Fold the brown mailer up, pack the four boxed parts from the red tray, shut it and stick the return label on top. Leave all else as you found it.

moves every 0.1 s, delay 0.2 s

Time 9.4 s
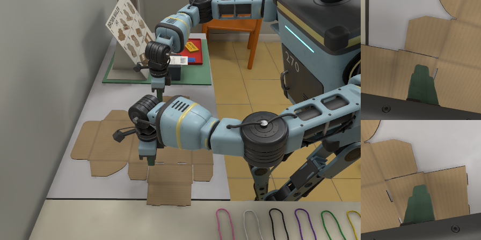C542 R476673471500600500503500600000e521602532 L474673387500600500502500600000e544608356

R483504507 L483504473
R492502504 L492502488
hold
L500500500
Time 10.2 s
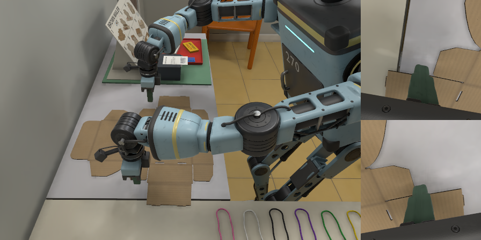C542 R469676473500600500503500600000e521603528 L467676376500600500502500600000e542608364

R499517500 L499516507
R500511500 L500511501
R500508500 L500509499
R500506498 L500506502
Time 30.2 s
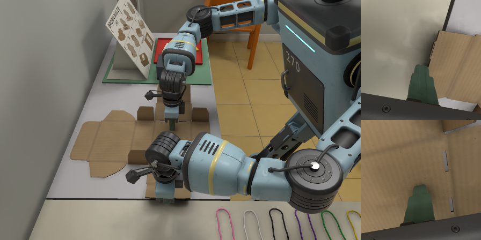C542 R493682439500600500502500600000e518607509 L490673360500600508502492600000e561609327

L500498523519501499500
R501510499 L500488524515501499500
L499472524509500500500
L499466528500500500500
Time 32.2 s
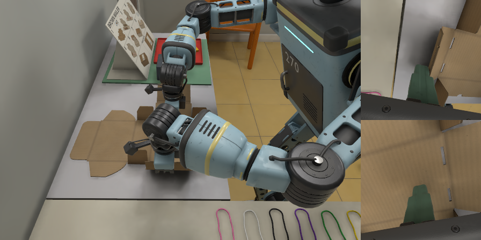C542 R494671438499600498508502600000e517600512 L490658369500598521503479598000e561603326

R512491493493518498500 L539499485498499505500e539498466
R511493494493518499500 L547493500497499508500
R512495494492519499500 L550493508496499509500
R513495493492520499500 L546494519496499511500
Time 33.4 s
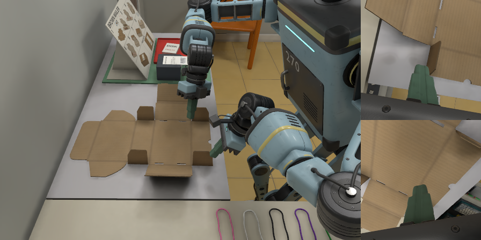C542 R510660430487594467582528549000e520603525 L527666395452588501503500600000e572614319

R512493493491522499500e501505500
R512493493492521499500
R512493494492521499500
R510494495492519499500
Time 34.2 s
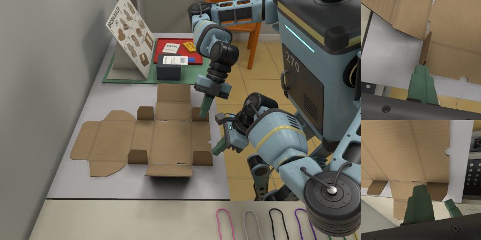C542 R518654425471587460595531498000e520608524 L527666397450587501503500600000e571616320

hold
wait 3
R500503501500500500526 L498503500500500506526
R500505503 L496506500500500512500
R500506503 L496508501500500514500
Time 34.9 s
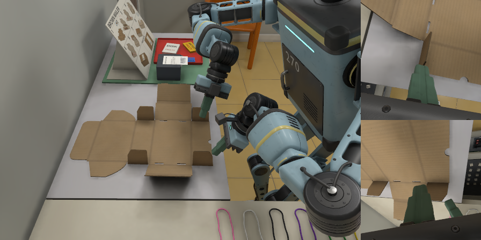C542 R518655426471587460595531497004e520608524 L527667397447585501503500600003e572616320

R500505503 L495508502500500513500
R501505503 L489514502500500508500
R501505503 L484519501e499506504
L484518500500500501500e497503504
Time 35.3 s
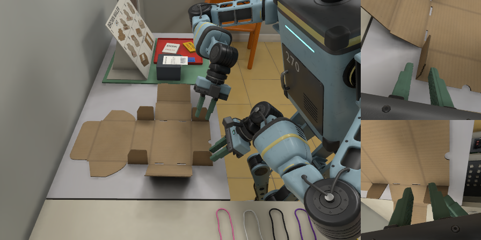C542 R518657427471587460595531497026e521609525 L524671397434575501502500600026e574622321

L488513500
L494507500
hold
hold
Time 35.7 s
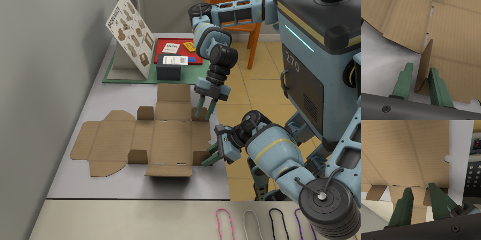C542 R518658427471587460595531497026e521610526 L519677398433574501502500600026e573624322

hold
L500500500500500500474
hold
hold
hold
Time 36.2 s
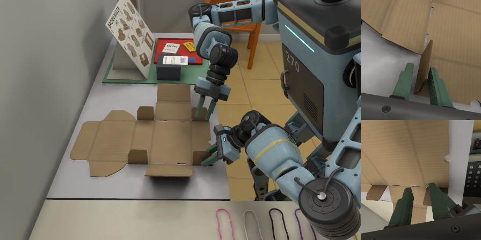C542 R518658427471587460595531497026e521610526 L518677398433574501502500600011e573624322

L499499499500500496500
L497497498500500488500
L496496498500499482500
L496496499500499481500
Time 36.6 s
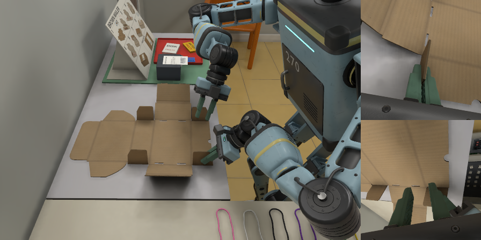C542 R518658427471587460595531497026e521610526 L518677397436577502503500600002e572621322

L496496500499499481500
L495497500499499480500e483485509
L495497500500499480500e483486510
L495498500500500480500
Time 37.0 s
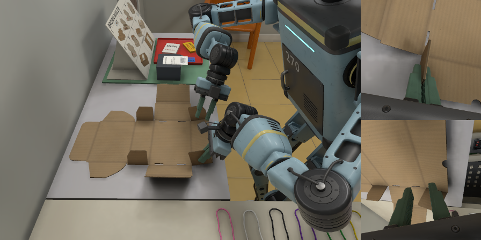C542 R518658427471587460595531497026e521610526 L516674397460591501503500600002e566615325

L495498500499500480500
L495499500499500480500
L495499501500499481500
L495500501500499481500
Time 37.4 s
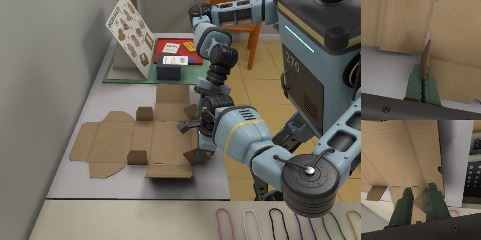C542 R518658427471587460595531497026e521610526 L514673397487599500503500600002e559612331

L495500500499500480500
L494501500499500480500
L494501500499500481500
L494502500499500481500
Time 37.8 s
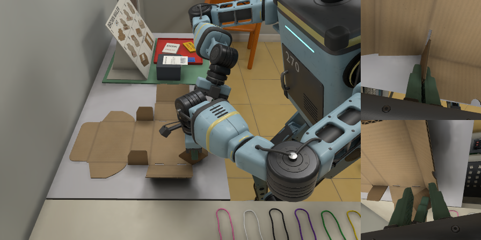C542 R518658427471587460595531497026e521610525 L511672397516599500502500600002e552611340

R498505498 L494503500499500481500
R496512495 L494503500499500481500
R493521491 L495503500499500486500
R491529487
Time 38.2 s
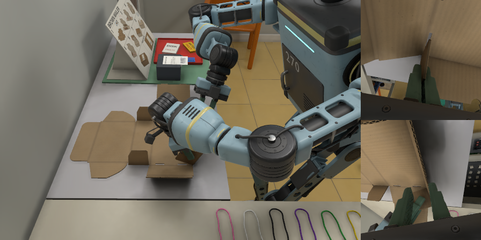C542 R518659427471587460595531497026e521611525 L508672397543590499502500600002e546612354

R489533484e502514485
R489535484
R491526488
R496513495
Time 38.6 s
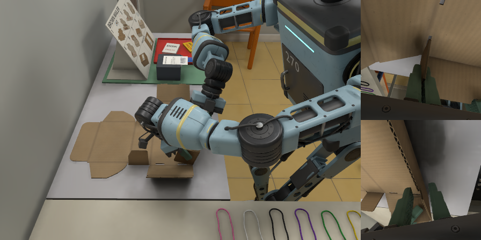C542 R514672421471587460595531497026e522618519 L507672397551586499503500600002e545612358

hold
hold
R500500500500500500474 L500502499500500500528
hold
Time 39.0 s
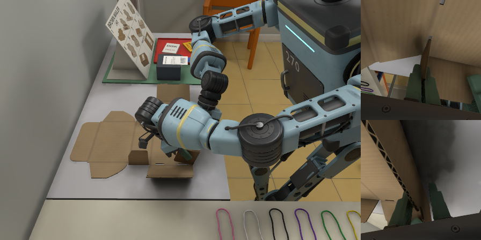C542 R512677419471587460595531497026e523619517 L507672397551586499503500600002e545612358

R499500500
hold
L498496500
L487477501500499501500e493482506
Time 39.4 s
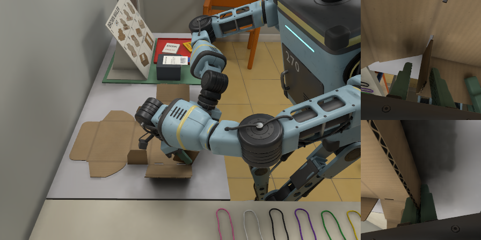C542 R512677419470587460595531498003e522619517 L507673397551586499503500600030e545613358

L475459501501501502500e488467514
R500501500500499495500 L472463500503509505500e490470517
R499502500499499491500 L476479500506517506500e494482515
R498502500499499489500 L479490499507521507500e496490511
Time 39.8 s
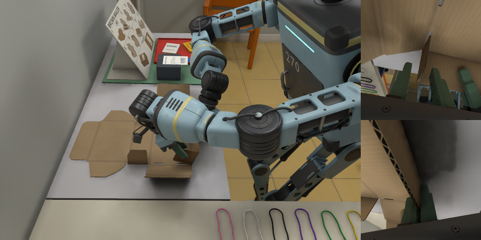C542 R512677419471587460595531498002e522619517 L500661397549587499505499600030e541603363

R498502500499499488500 L481495498508522507500e498493506
R498503500499499488500 L481496498508522508500
R498504500499499489500 L482498498507522507500
R498505500500500489500 L482497499507522507500
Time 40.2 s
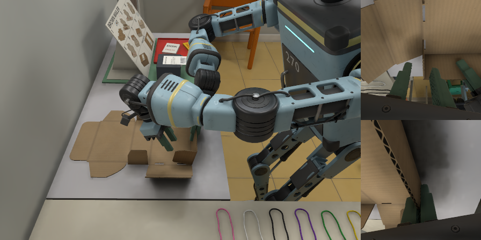C542 R511676419486590460599515499002e522618517 L492657397539592495536490593030e540599367

R498505500500500490500 L482497499508523508500
R499507500500500493500 L482498499508522508500
R500509500 L482500499508522507500
L482502500508522507500
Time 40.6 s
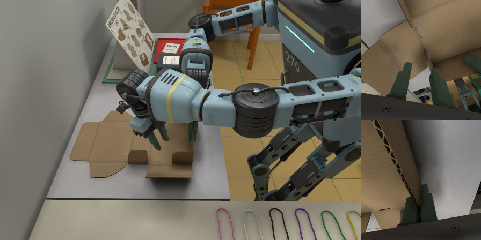C542 R510676419499591459600501499002e522617517 L484656396526596495565486574030e540598367

L482504500508522508500
L482504500508522508500
L482504500508522508500
L482504500508522508500
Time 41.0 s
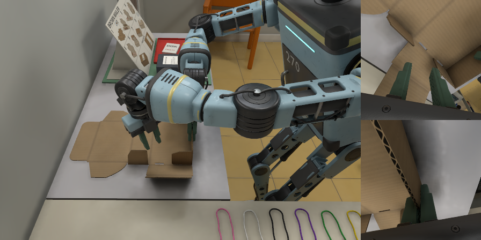C542 R510676419499591459600501499002e522618517 L477656397514599500587488547030e540598366

L482504500508522508500
L482504501508522508500
L484504501507520507500
L490503500504512504500
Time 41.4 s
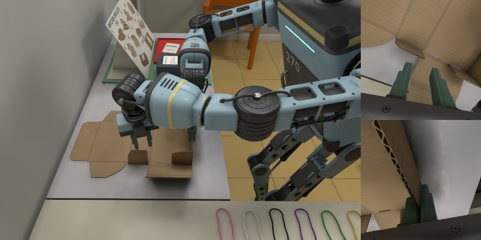C542 R510676419499591459600501499002e522618517 L469658397504600509599495515030e540600367

L496501500502504502500
hold
L499500499500500500500
hold
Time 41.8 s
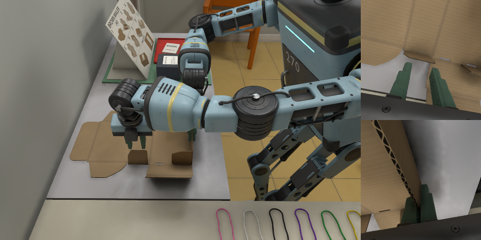C542 R510676419499591459600501499002e522618517 L466659397500599514600500500030e540601367

hold
L499501500
hold
L499502501500500500540
L498504501500500500540
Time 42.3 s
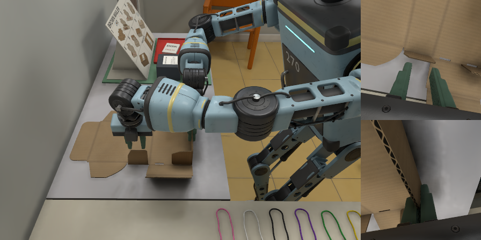C542 R510676419499591459600501499002e522618517 L466659397500599514600500500030e540601367

L498506502500501500540
L498507502500501500538
L498513501
L499525501
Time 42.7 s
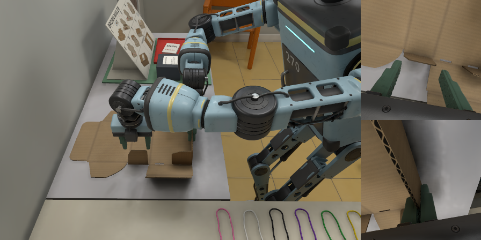C542 R510676419499591459600501499002e522618517 L466661398500599514600500499076e540601369

L499533500
L499535499
L503527499
L509514499
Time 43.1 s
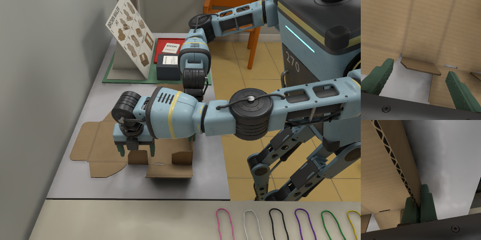C542 R510676419499591459600501499002e522618517 L465673398500599514600500499085e540607375

L512501499e505501469
L513494500
R499510501 L513490500
L513489500500500498500
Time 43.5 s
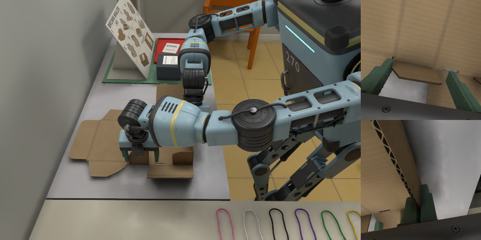C542 R511676418501591459600500501003e522617517 L469675398498599514600502499086e542609364

L513488500
L515489500
L518490500
L520492500
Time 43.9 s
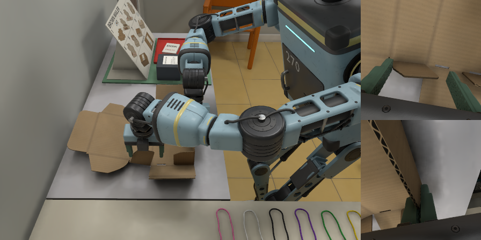C542 R511676418501591459600500501002e522618517 L474668398498599514600503499087e544606356

L521494499
L522497499
L522500500
L522503500e506499487
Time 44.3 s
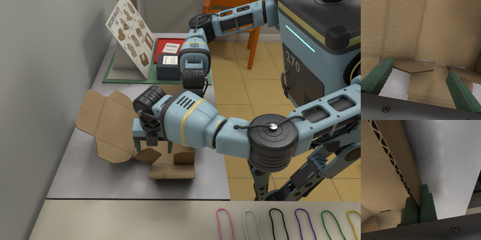C542 R511676418501591459600500501002e522618517 L481664398497599514600503499086e547605348

L520506500500500496500
L517508499
L513510499500500496500
L508509499
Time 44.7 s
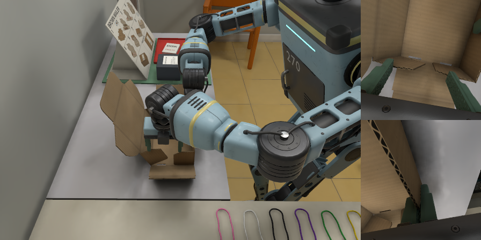C542 R511676418501591459600500501002e522617517 L489663398498599514600502499086e550605342

hold
hold
L506511497499498496473
L511513496499497496500
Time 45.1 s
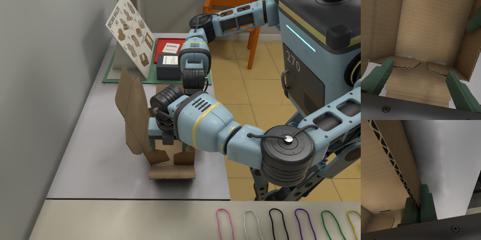C542 R511676418501591459600500501002e522617517 L491664398498599514600502499085e551605341

L509514497500497496500
L502511498
L500510500
L500509502
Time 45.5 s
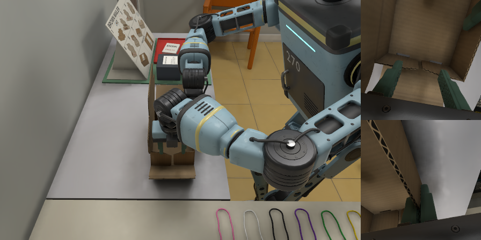C542 R511676418501591459600499501002e522617517 L494666398500599515600499502058e552606339

hold
hold
hold
R497510501500502501519
hold
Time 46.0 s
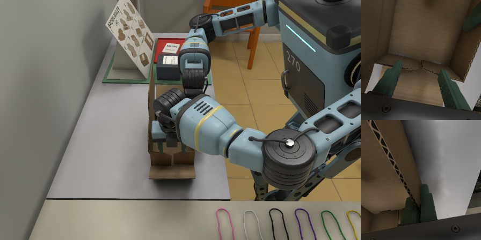C542 R511676418501591459600499501002e522617517 L494666398501599514600499503058e552606340

hold
hold
R500495501500500500500 L500509501500501499500
R500475511
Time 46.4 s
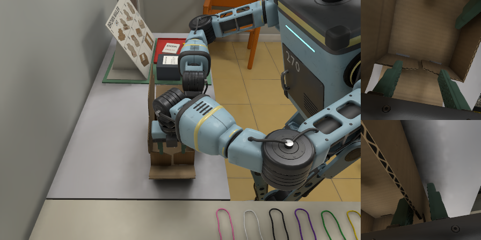C542 R510679419500591459600500500021e522619517 L494666398501599514600499503058e552606340

R500453523
R499448534500496502500
R498456541501490505500
R495472547501484509500
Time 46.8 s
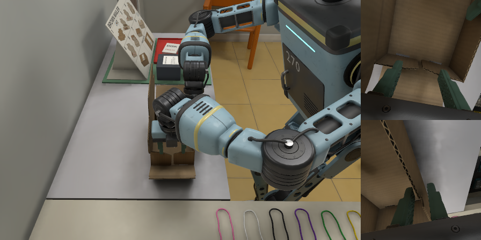C542 R511665425499591459600501501021e522610527 L494666398501599514600499502058e552606340

R494486551501480511500e515484546
R493494551502477512500e519487545
R491495550502477513500e522489542
R489496548502477513500
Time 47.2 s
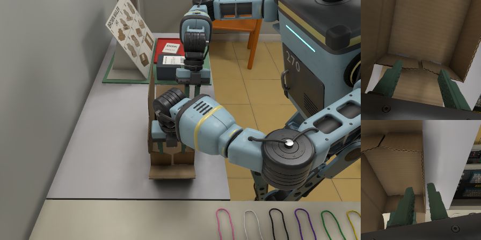C542 R509654446496591459596515525021e528603546 L494666398501599514600499502058e551607340

R488499546502477513500
R486499544501477513500
R486499543501477513500
R486500543502477513500
